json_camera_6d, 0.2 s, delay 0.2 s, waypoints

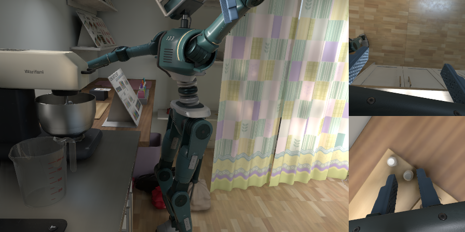R -685 -136 1745, -34 82 47, 59 -21 78, 30. L 151 -268 679, 27 93 26, -8 29 -95, 110. Base. Camera 1321, 5 -95 -30
{"right": {"position": [-0.685, -0.136, 1.745], "rotation": [-0.734, -0.540, 0.412, 0.590, -0.207, 0.780], "gripper": 0.030}, "left": {"position": [0.151, -0.268, 0.679], "rotation": [0.959, -0.236, -0.154, -0.081, 0.291, -0.953], "gripper": 0.110}, "base": [0.000, 0.000, 0.000]}

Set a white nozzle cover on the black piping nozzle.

{"right": {"position": [-0.685, -0.111, 1.754], "rotation": [-0.734, -0.540, 0.412, 0.590, -0.206, 0.780], "gripper": 0.030}, "left": {"position": [0.151, -0.267, 0.679], "rotation": [0.963, -0.226, -0.149, -0.080, 0.289, -0.954], "gripper": 0.110}, "base": [0.000, 0.000, 0.000]}
